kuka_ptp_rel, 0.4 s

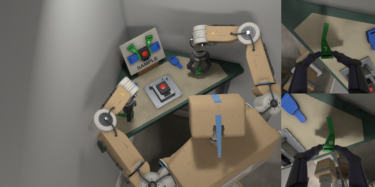R joints 112 26 -120 86 -72 28 -91, 419 -248 69, -13 7 -99, -51 -86 0, 29, tips 0 -22 145, 0 24 146. L joints 110 11 -114 86 -70 19 -52, 428 145 58, 0 0 -100, 80 -60 0, 29, tips 0 20 145, 0 -25 146. Torso joints 483. Base. Camera -305 403 1877, 39 -18 -90, -55 -83 -8

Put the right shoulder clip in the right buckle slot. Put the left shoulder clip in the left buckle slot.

R: PTP_REL {A1 -0.83, A2 0.76, A3 5.66, A4 1.31, A5 1.36, A6 -4.44, A7 46.47}
R: GRIP(14.1)
L: PTP_REL {A1 2.35, A2 -1.71, A3 -0.55, A4 -2.23, A5 -0.51, A6 3.24, A7 43.35}
L: GRIP(14.3)
SET_torso({t1 -1.0})
